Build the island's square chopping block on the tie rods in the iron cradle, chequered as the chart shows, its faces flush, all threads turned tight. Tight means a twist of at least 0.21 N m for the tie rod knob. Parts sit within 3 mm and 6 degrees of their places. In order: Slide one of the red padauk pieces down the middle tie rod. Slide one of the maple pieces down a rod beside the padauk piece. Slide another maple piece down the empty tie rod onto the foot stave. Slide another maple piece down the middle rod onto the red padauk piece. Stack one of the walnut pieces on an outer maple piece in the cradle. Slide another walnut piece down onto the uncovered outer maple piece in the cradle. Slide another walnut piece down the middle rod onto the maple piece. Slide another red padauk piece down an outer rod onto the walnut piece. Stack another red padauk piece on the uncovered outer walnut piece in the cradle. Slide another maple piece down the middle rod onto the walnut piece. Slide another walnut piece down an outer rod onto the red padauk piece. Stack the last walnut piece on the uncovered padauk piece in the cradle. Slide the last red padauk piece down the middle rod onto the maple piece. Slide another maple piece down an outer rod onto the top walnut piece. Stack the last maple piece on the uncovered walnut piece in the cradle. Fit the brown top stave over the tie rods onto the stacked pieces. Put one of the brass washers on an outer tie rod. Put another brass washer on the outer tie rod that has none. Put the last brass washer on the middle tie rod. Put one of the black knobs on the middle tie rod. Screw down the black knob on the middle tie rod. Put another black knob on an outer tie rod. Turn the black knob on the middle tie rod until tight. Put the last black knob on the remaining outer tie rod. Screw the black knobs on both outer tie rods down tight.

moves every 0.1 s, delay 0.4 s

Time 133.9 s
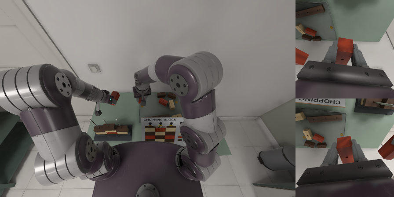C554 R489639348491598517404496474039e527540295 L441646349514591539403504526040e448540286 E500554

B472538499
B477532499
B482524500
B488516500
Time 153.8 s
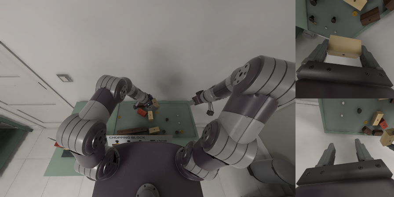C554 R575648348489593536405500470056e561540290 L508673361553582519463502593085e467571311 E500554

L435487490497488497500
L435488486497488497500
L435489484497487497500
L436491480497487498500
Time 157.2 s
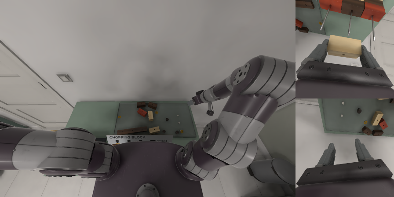C554 R575648348489593536405500470056e561540290 L372652295504582556400504501085e415552261 E500554

L502505499
L501503499500500501500
hold
hold
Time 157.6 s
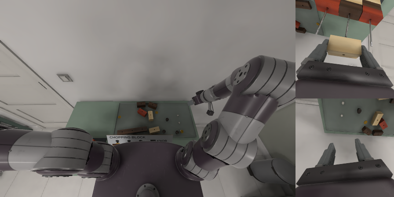C554 R575648348489593536405500470056e562540290 L370657295503582556400504499085e412555261 E500554

L500502499
L500506498
L500510498e496508499
Re499501500 L500513499499500500500e497511500
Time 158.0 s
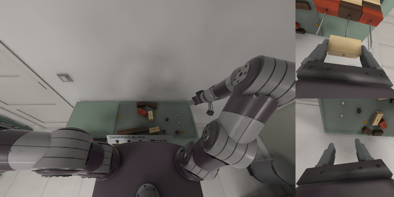C554 R575648348489593536405500470056e561540290 L370658295502583556400503499085e411556261 E500554

L502521500497500502500
L502529501496500504500
L502533501497499503500
L501534500
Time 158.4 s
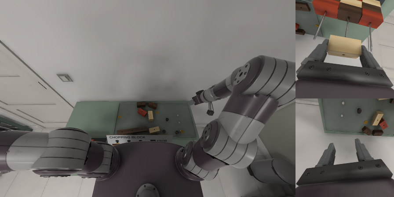C554 R575648348489593536405500470056e561540290 L370661294502582557400503499085e410558261 E500554

L501533499
L502531499
L502522499500500501500
L501512499500500501510
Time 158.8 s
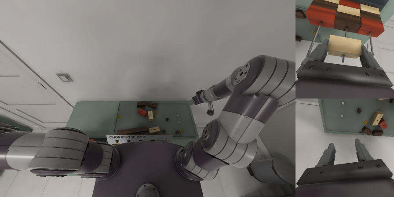C554 R575647348489593536405500470056e561539290 L370675295499585553400500498085e407565262 E500554

L502505500
hold
hold
L500499499
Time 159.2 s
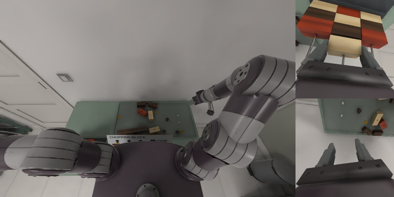C554 R575647348489593536405500470056e562539290 L371687295498585553400499498085e402575262 E500554

hold
hold
hold
R488508511499495501500 L501487489
R475518523498489501500 L501475478
